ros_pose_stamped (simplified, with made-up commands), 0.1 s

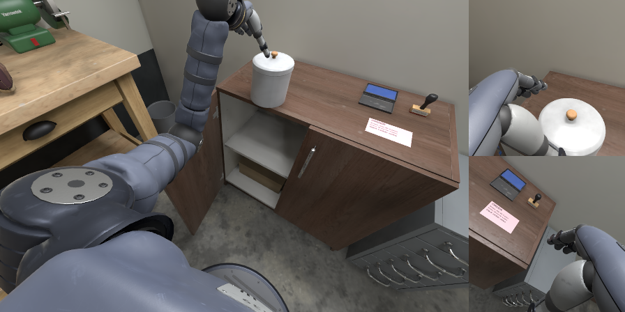R 520 -235 1070, 0 0 -100, 100 0 0, 96, tips 15 -12 123, 21 106 124, 4 106 125, -13 107 122, -28 104 102. L 633 307 1016, 54 -33 -77, -71 -67 -21, 96, tips 15 13 123, 21 -103 125, 4 -106 125, -13 -107 122, -29 -104 102. Camera 113 43 1222, 51 35 -78, 56 -83 0
right_pose: {position: {x: 0.5197, y: -0.2349, z: 1.0696}, orientation: {x: -0.707, y: -0.708, z: 0.000, w: 0.001}}
right_gripper: {position: 0.0960}
right_thumb: {thumb_x: 0.0149, thumb_y: -0.0120, thumb_z: 0.1231}
right_index: {index_x: 0.0211, index_y: 0.1056, index_z: 0.1242}
right_middle: {middle_x: 0.0039, middle_y: 0.1063, middle_z: 0.1253}
right_ring: {ring_x: -0.0125, ring_y: 0.1067, ring_z: 0.1216}
right_little: {little_x: -0.0281, little_y: 0.1044, little_z: 0.1022}
left_pose: {position: {x: 0.6332, y: 0.3069, z: 1.0157}, orientation: {x: 0.851, y: -0.403, z: 0.335, w: 0.035}}
left_gripper: {position: 0.0960}
left_thumb: {thumb_x: 0.0149, thumb_y: 0.0127, thumb_z: 0.1228}
left_index: {index_x: 0.0209, index_y: -0.1029, index_z: 0.1252}
left_middle: {middle_x: 0.0035, middle_y: -0.1057, middle_z: 0.1248}
left_ring: {ring_x: -0.0126, ring_y: -0.1071, ring_z: 0.1220}
left_little: {little_x: -0.0285, little_y: -0.1040, little_z: 0.1025}

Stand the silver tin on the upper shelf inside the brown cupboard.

right_pose: {position: {x: 0.5198, y: -0.2351, z: 1.0695}, orientation: {x: -0.707, y: -0.707, z: 0.000, w: 0.000}}
left_pose: {position: {x: 0.6221, y: 0.3126, z: 1.0108}, orientation: {x: 0.838, y: -0.370, z: 0.397, w: 0.059}}
left_thumb: {thumb_x: 0.0153, thumb_y: 0.0120, thumb_z: 0.1228}
left_index: {index_x: 0.0210, index_y: -0.1057, index_z: 0.1243}
left_middle: {middle_x: 0.0036, middle_y: -0.1060, middle_z: 0.1248}
left_ring: {ring_x: -0.0125, ring_y: -0.1073, ring_z: 0.1219}
left_little: {little_x: -0.0280, little_y: -0.1037, little_z: 0.1026}
